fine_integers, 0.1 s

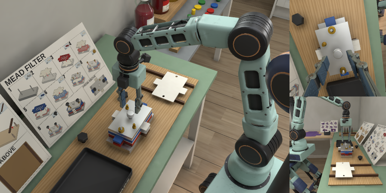R 466 80 959, 1 0 -100, -98 -19 0, 48. Base. Camera -52 665 1824, 42 -54 -73, -79 -62 1
46612,8046,95878,-24218,19970,-71,4780,0,0,0

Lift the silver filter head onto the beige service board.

46612,8049,95630,-24220,19968,-69,4779,1,-1,0
